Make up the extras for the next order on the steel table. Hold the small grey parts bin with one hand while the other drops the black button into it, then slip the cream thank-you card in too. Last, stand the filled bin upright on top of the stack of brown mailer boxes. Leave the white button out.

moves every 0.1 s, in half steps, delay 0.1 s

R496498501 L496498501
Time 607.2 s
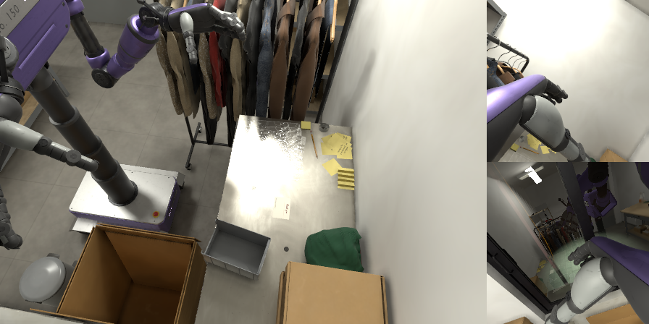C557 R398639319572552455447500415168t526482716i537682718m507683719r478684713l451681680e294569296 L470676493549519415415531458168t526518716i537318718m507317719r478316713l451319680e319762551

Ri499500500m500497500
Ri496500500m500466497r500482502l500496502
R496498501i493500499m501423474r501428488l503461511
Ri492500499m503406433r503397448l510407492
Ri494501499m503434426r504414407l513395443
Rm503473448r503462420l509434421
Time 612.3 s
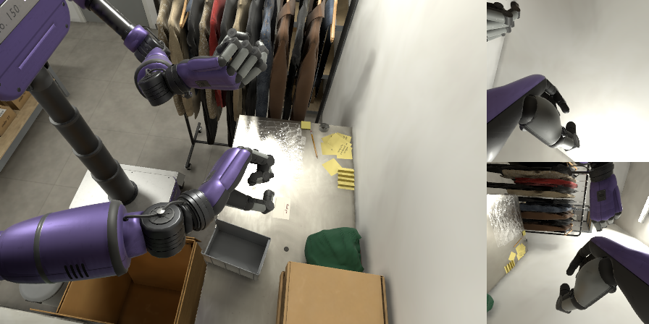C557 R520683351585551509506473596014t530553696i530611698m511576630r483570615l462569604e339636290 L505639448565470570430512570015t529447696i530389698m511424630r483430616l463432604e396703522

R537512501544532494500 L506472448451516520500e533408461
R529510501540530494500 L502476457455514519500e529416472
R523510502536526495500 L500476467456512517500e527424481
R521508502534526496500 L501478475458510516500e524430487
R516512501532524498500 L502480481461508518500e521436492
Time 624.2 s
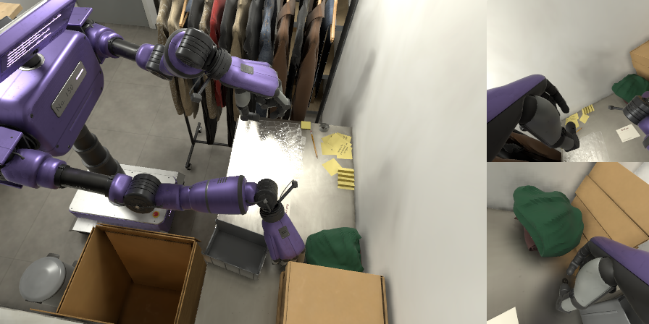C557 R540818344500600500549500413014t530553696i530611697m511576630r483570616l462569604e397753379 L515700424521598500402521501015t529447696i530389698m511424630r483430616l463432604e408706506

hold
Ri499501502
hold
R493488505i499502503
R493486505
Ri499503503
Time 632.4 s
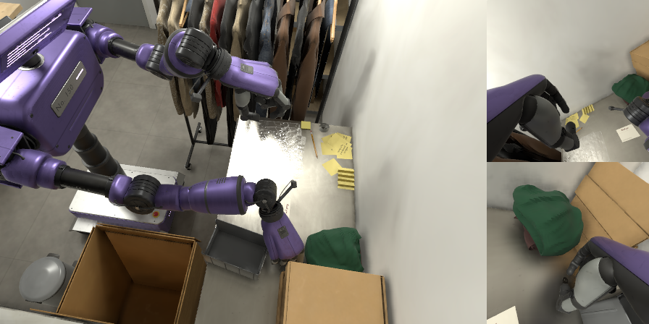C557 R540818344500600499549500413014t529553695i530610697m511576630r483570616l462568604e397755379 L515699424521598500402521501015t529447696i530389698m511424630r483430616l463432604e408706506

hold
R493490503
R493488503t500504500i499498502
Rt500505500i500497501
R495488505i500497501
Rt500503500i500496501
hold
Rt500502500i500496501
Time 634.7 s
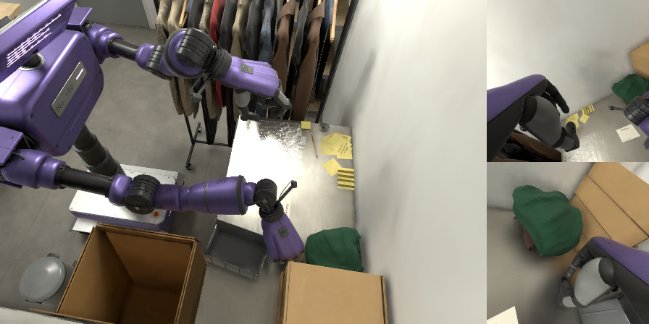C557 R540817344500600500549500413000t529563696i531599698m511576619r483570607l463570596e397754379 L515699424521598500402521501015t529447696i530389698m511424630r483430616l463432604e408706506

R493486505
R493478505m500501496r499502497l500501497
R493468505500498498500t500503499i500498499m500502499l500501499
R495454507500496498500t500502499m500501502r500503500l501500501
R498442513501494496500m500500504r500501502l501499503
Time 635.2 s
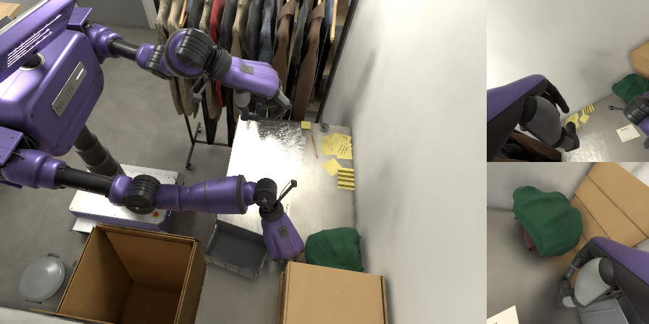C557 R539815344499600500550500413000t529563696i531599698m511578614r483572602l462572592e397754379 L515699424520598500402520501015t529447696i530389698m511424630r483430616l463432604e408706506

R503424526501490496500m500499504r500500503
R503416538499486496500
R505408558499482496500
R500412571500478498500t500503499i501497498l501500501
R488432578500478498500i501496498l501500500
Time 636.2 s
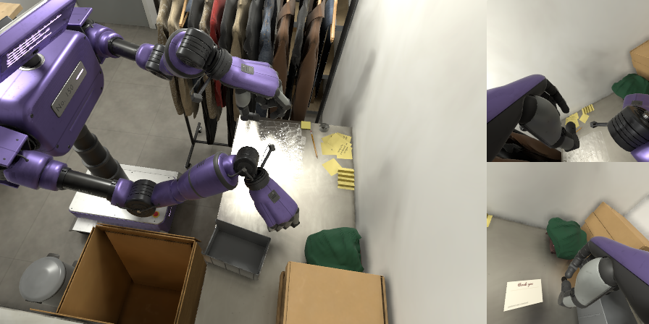C557 R529793374504600499573496432000t529563696i531599698m511577615r482573602l462572593e389777383 L515700424520598500402520501015t529447696i530389698m511424630r483430616l463432604e408706506

R434516568503484507500
R432528558502486510500e481536510
R428542547502488510500e474542503 L496500501500500498500
R424552537503490507500
R434554529503492507500e469544496
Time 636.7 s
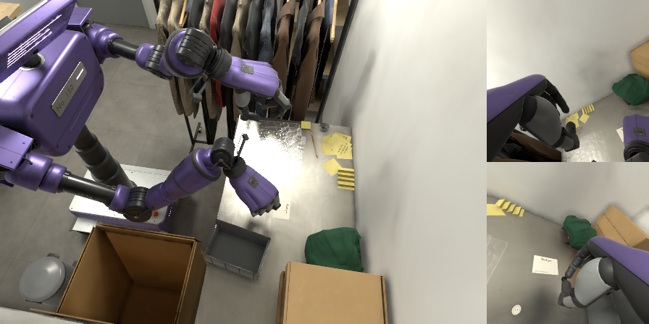C557 R509802391505600499582495442000t529563696i531599698m511578613r482574601l462572592e378796384 L515700424521598500402521501015t529447696i530389698m511424630r483430616l463432604e408706506

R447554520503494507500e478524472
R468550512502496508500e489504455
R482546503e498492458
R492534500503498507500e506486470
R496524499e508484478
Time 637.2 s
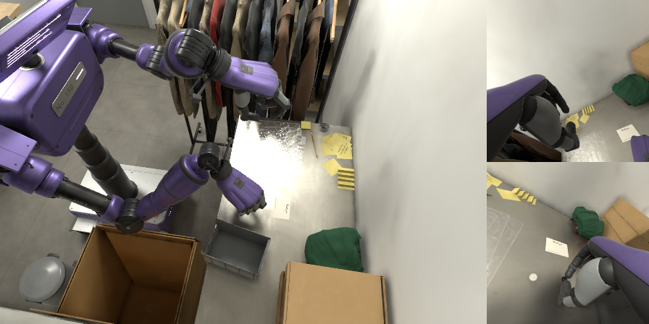C557 R501814394503600498583496445000t529563696i531599698m511578613r482574601l462572592e371803373 L515700424521598500402521501015t529447696i530389698m511424630r483430616l463432604e408707506

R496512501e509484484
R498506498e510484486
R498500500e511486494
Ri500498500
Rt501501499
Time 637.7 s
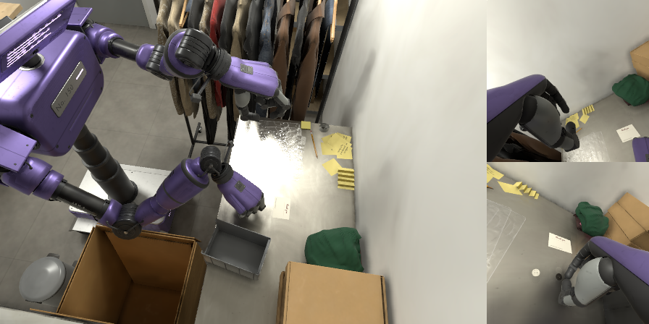C557 R500817394501600500584499445000t529567695i532596697m511578613r482574601l462572592e371801369 L515700424521598500402521501015t529447696i530389698m511424630r483430616l463432604e408707506

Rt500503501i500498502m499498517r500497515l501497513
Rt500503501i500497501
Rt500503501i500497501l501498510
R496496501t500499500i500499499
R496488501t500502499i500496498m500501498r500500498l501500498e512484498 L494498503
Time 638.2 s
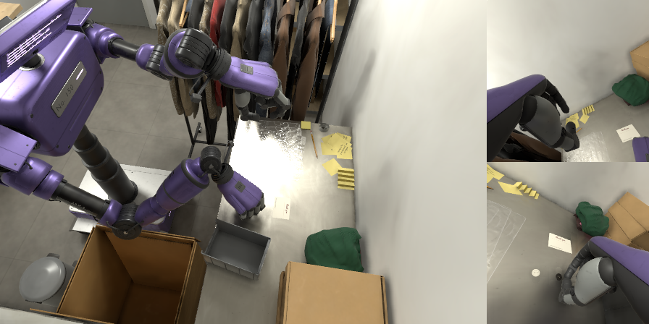C557 R500817394501600500584499445000t530570696i532594699m511576629r482571616l462568604e371801369 L515700424521598500402521501015t529447696i530389698m511424630r483430616l463432604e408707506

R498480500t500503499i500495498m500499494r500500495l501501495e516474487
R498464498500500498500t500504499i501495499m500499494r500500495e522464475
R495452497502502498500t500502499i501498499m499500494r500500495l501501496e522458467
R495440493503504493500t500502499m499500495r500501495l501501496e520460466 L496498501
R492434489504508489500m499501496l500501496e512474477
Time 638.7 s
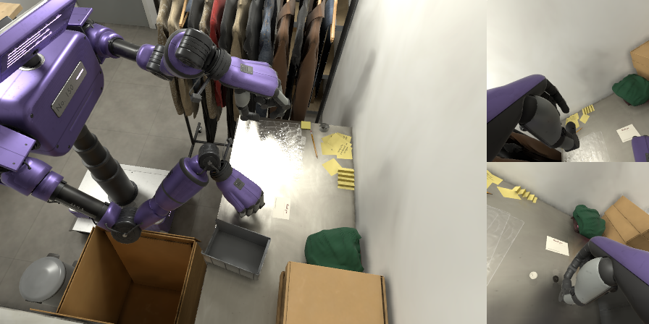C557 R500809394504600500583497444000t529570695i533592698m511576622r482571609l463570599e373794361 L515700424521598500402521501015t529447696i530389698m511424630r483430616l463432604e408707506

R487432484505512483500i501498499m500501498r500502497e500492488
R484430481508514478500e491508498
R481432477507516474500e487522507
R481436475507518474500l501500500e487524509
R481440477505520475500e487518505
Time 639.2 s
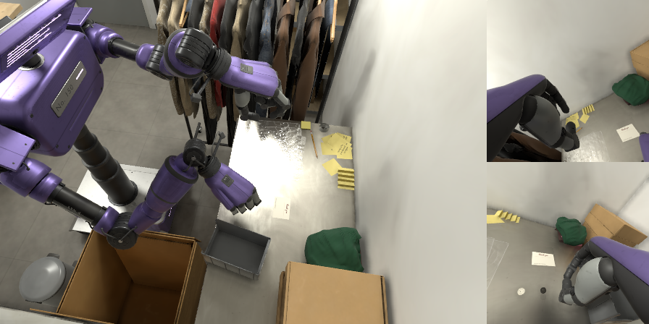C557 R498791389525597503573484434000t529570695i533592698m510577619r483572606l462571596e369799358 L514700424521598500402521501015t529447696i530389698m511424630r483430616l463432604e408707506

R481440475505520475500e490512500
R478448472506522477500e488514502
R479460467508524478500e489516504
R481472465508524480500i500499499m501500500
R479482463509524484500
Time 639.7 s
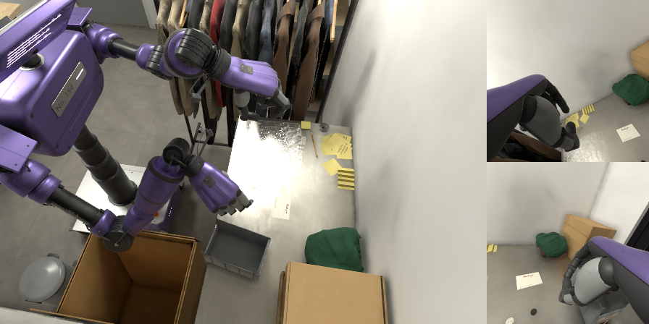C557 R494777381548588503553473419000t529570695i533592698m510577619r483572606l462571596e363804356 L514699424521598500402521501015t529447696i530389698m511424630r483430616l463432604e408707506

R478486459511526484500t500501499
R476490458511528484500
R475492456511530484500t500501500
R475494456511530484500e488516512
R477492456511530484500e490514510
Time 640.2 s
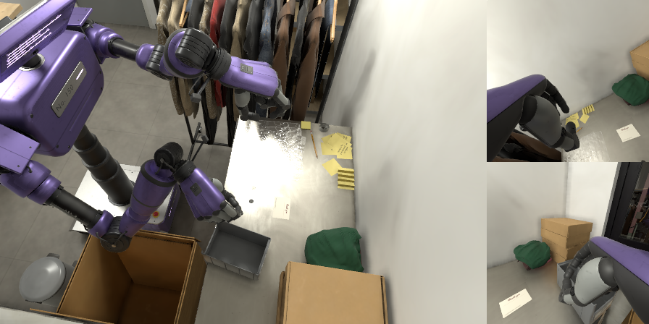C557 R489773368564577498525477406000t529570695i533593698m511577619r483572606l462571596e358811359 L515700424521598500402521501015t529447696i530389698m511424630r483430616l463432604e408707506

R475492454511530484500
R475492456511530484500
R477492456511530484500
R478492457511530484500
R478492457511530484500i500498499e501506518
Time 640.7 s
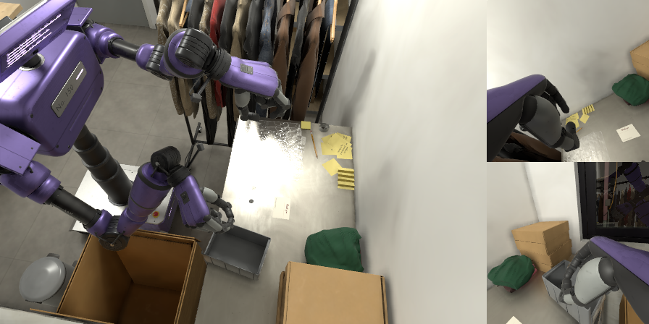C557 R483771356574566489496487401000t529570695i533593698m511577619r483572606l462571596e354815363 L515700424521598500402521501015t529447696i530389698m511424630r483430616l463432604e408707506

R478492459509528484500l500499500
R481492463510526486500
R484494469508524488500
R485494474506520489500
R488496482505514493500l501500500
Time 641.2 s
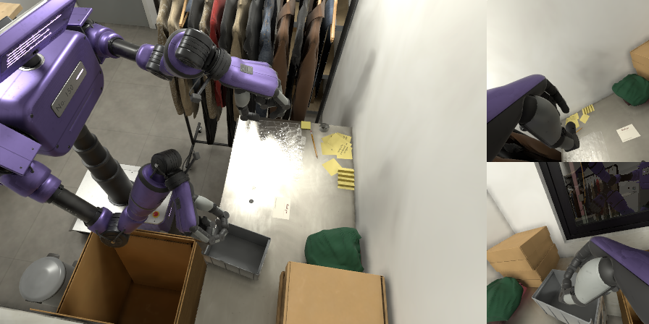C557 R479769346579557478474498403000t529570695i533593698m511577619r483572606l462570596e354817366 L515700424521598500402521501015t529447696i530389698m511424630r483430616l463432604e408707506

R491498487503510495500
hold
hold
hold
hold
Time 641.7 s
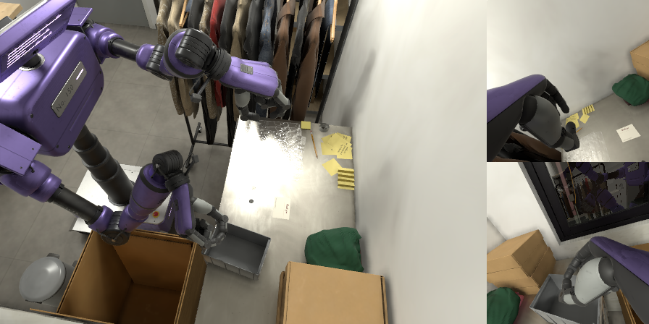C557 R478768344579556475470500405000t529570695i533593698m511577619r483572606l462570596e354817367 L515700424521598500402521501015t529447696i530389698m511424630r483430616l463432604e408707506

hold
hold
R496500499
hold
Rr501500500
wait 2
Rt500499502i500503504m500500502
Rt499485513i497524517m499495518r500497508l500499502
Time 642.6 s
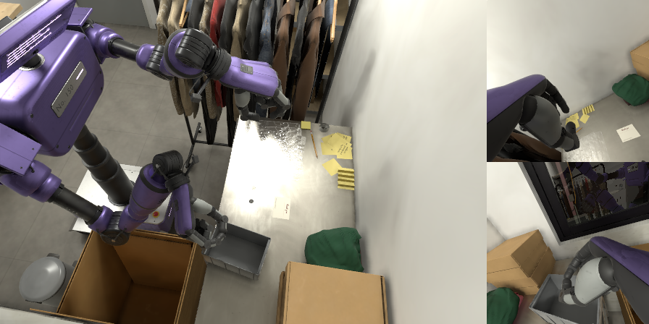C557 R478769344579556475470500405000t529570696i533594699m511577619r484572606l462570596e354818367 L515700424521598500402521501015t529447696i530389698m511424630r483430616l463432604e408707506

Rt498459524i497552525m497521569r498498551l504491524
Rt497430520i504572516m496573592r493542596l501511572
Rt498430507i502556503m497594573r493601594l492569590
Rt500456497i506535495m499574529r496599552l484615555
Rt500481496i503515496m500533504r501559510l490589513
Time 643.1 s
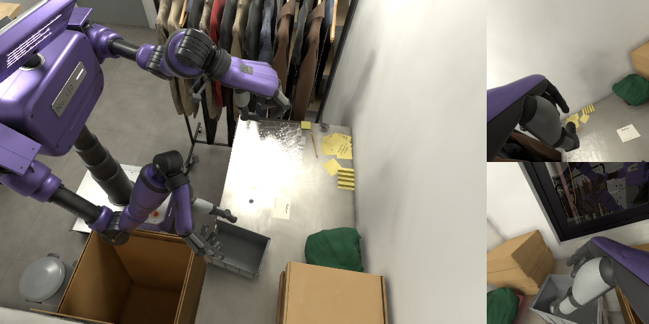C557 R478769344579556475470500405155t527488718i534676720m507662719r477656716l456632692e354818367 L515700424521598500402521501015t529447696i530389698m511424630r483430616l463432604e408707506

Rt500493498m500521500r502523497l496542492
Rr501516498l500514494
Rl499509495
hold
hold
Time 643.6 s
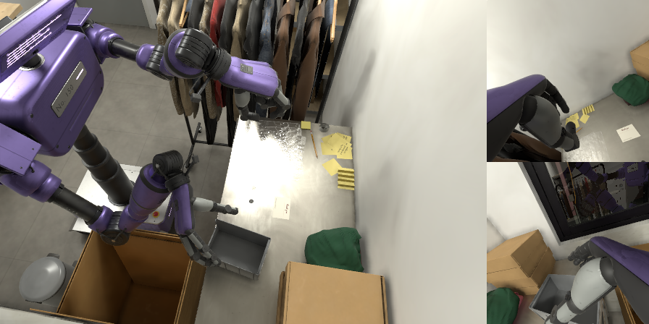C557 R478769344579556475470500405168t527481716i537683718m507683719r478684713l451680680e354818367 L515700424521598500402521501015t529447696i530389698m511424630r483430616l463432604e408707506

hold
Rl500499501
hold
Rl500500501
Rl500501500
hold
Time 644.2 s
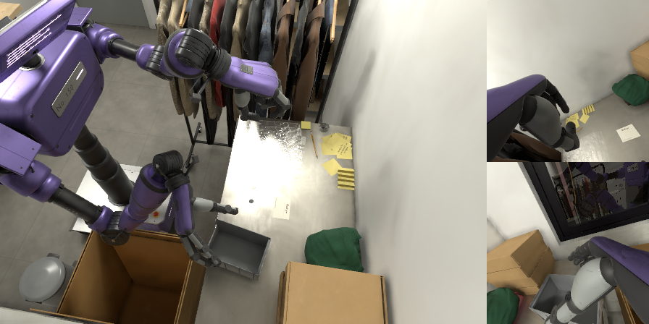C557 R478769344579556475470500405168t527481716i537683718m507683719r478684713l451679681e354818367 L515700424521598500402521501015t529447696i530389698m511424630r483430616l463432604e408707506

R498498500
R502500500501502504500
R506504499501502506500l501499501
R510512498504504509500e522482506
R510522498504504511500l500500501
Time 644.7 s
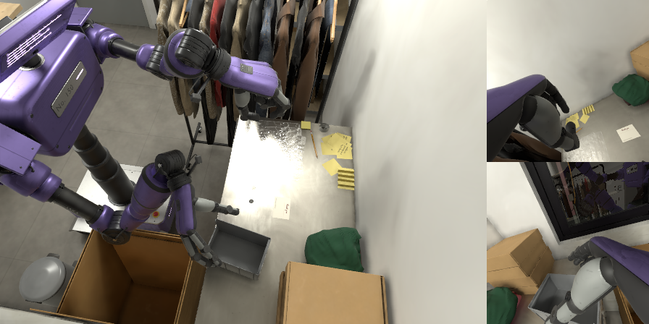C557 R480771343576559475468500405168t527481716i537683718m507683719r479684713l451681680e356816368 L515700425521598500402521501015t529447696i530389698m511424630r483430616l463432604e408707506

R509534496504504509500
R508546498502502508500
R504554499501502504500
R500554500l498507497e482518503
R498550500l498507496
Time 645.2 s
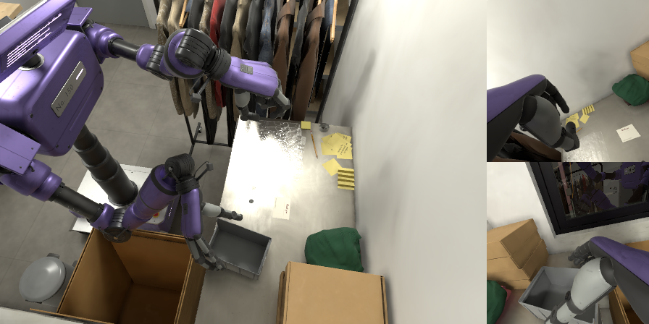C557 R482785343572565474466500406168t527481716i537683718m507683719r479684713l451679681e354818370 L515700424521598500402521501015t529447696i530389698m511424630r483430616l463432604e408707506

R496540499500500500500l499505497
R496526501l500501500
R496514503l500499501
R496506501
Rt499501500
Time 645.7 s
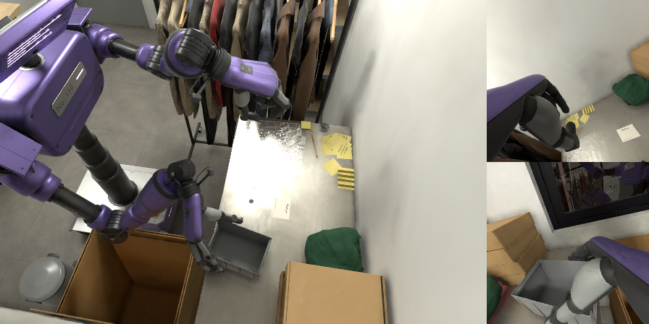C557 R481791343572564474466500406168t528480716i537683718m507683719r479684713l451681680e350821370 L514699424521598500402521501015t529447696i530389698m511424630r483430616l463432604e408707506

Rt498501500
R498498500 L496498501
Rt498501500
hold
Rt499502501
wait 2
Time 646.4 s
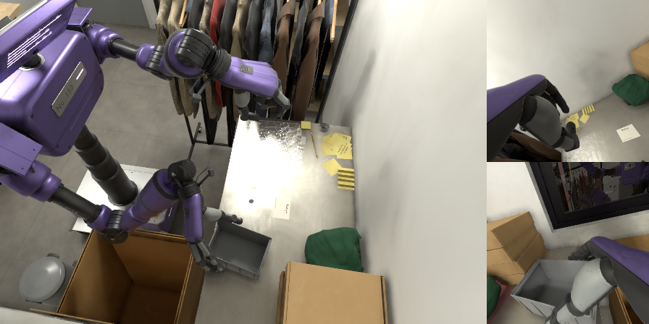C557 R481791343572565474466500406168t526482716i537683718m507683719r479684713l451681680e350821370 L515700424521598500402521501015t529447696i530389698m511424630r483430616l463432604e408707506

hold
hold
Rt500500499
hold
Rt500499500
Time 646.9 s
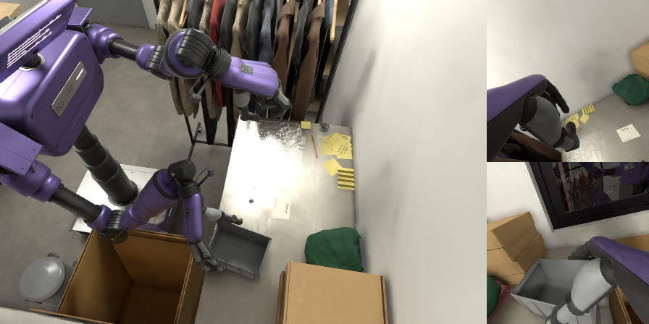C557 R481791343572565474466500406168t526483716i537683718m507683719r479684713l451681680e350821370 L515700424521598500402521501015t529447696i530389698m511424630r483430616l463432604e408707506

Rt501498500
hold
hold
hold
hold
hold
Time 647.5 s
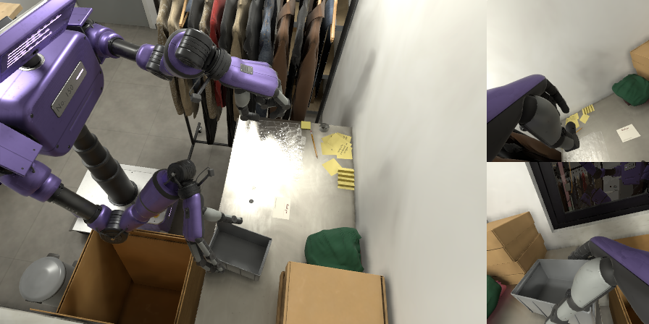C557 R481791343572565474466500406168t527481716i537683718m507683719r479684713l451681680e350821370 L515700424521598500402521501015t529447696i530389698m511424630r483430616l463432604e408707506

hold
Rt499500500
Rt499501500
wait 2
Rt500497500
hold
Rt501500500
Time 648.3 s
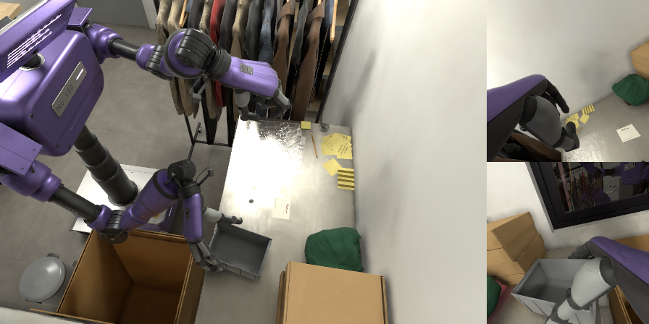C557 R481791343572565474466500406168t526480716i537683718m507683719r479684713l451681680e350821370 L515700424521598500402521501015t529447696i530389698m511424630r483430616l463432604e408707506

Rt500502501
Rt500510502i500487501m500492499r500492500l500494503
R500498500t500517502i500483502m500488500r500488500l501491505
Ri500489501m500488500r500489500
Rt500502502i500502501m500487500r499489500l500501500
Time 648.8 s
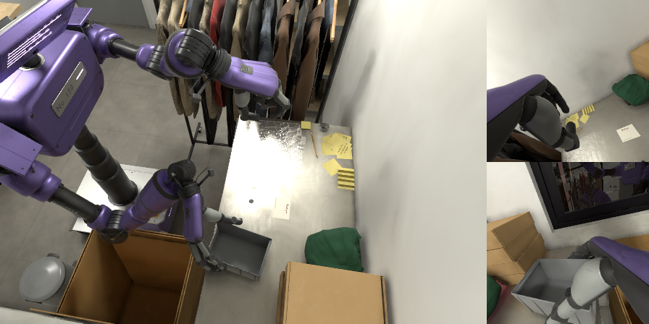C557 R482791343572565474466500406166t526482714i537675718m507674719r479674713l451675683e350821370 L515700424521598500402521501015t529447696i530389698m511424630r483430616l463432604e408707506

Rt499510505i500491502m500498500r499500500l500502499
Rt498523507i499483503m500495501r500499500l500499500
Rt498533506i499477503m500495501r501497500l500498501
Rt498533505i499480503m500492501r500496500l500501500
Ri499478502m500490500r500495501l500504498
